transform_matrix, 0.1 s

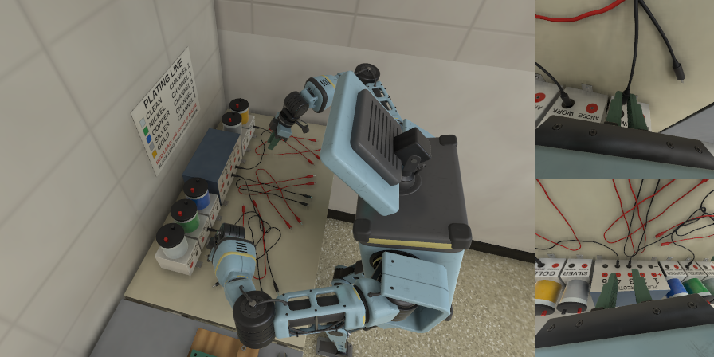R 493 -302 221, 40 15 -91, -34 94 0, 26. L 589 146 49, 43 1 -91, -2 100 0, 11. Base. Camera 264 596 1109, 17 -62 -77, -96 -27 1
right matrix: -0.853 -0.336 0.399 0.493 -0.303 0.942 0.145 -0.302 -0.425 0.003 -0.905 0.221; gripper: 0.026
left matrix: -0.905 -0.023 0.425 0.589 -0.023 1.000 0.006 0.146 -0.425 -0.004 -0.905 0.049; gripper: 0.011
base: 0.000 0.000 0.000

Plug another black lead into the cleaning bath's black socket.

left matrix: -0.903 -0.019 0.429 0.591 -0.019 1.000 0.004 0.146 -0.429 -0.004 -0.903 0.049; gripper: 0.000
